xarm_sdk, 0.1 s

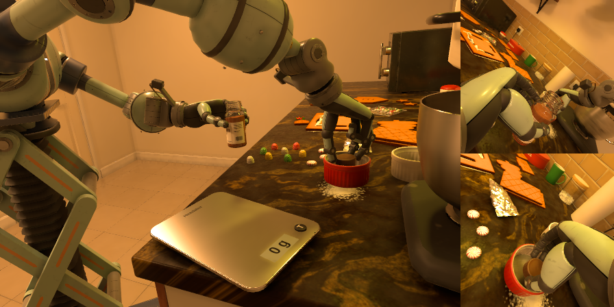R 673 -471 56, -1 0 -100, 100 -5 -1, 34, tips 16 21 124, 24 68 125, 5 71 125, -10 44 56. L 506 -307 123, 26 -94 -20, -97 -25 -7, 35, tips 15 -19 124, 21 -70 125, 3 -69 125, -12 -65 121. Camera 269 -941 281, 31 89 -33, 93 -36 -9
right.set_servo_cartesian([673.4, -471.1, 55.7, -179.7, 0.0, 86.9])
right.set_gripper_position(302)
right.move_thumb(16.0, 20.8, 124.4)
right.move_index(24.3, 68.2, 125.2)
right.move_middle(5.3, 71.5, 125.3)
right.move_ring(-10.0, 43.5, 55.7)
left.set_servo_cartesian([506.1, -307.2, 123.1, -161.1, -77.9, -93.9])
left.set_gripper_position(314)
left.move_thumb(14.8, -19.1, 124.5)
left.move_index(20.8, -70.0, 125.2)
left.move_middle(3.5, -69.2, 125.3)
left.move_ring(-12.5, -65.3, 121.4)

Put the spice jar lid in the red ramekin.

right.set_servo_cartesian([672.9, -470.5, 75.1, -179.7, 0.0, 86.9])
right.set_gripper_position(317)
right.move_thumb(16.0, 19.3, 123.9)
right.move_index(24.3, 70.2, 125.2)
right.move_middle(5.3, 73.5, 125.3)
right.move_ring(-10.0, 43.6, 55.7)
left.set_servo_cartesian([505.9, -307.1, 123.4, -161.1, -77.9, -93.9])
left.set_gripper_position(179)
left.move_thumb(16.0, -62.2, 107.5)
left.move_index(20.3, -45.8, 117.1)
left.move_middle(4.5, -53.2, 118.3)
left.move_ring(-12.5, -59.8, 119.8)
